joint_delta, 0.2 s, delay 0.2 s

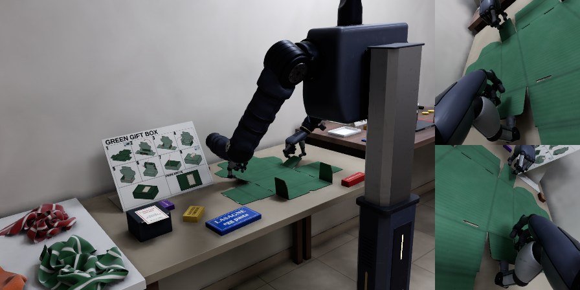R joints 49 34 -73 46 118 -53 -92, 572 -231 36, 3 8 -100, 21 97 8, 29, tips 16 17 107, 17 77 107, 6 44 74, -10 40 66, -21 39 60. L joints 28 13 -25 62 61 -64 -69, 556 101 36, 3 -8 -100, -30 95 -8, 29, tips 16 -16 107, 16 -77 107, 6 -44 74, -10 -40 66, -21 -39 60. Torso joints 830. Base. Camera -809 959 658, 84 -47 -28, -50 -86 -7

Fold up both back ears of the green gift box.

R518512482596463531602497t501503498i500500500m500500501r500500500l500500500 L513474480535469487570496t500497498i500503500m500500501r500500500l500500500 B500500500
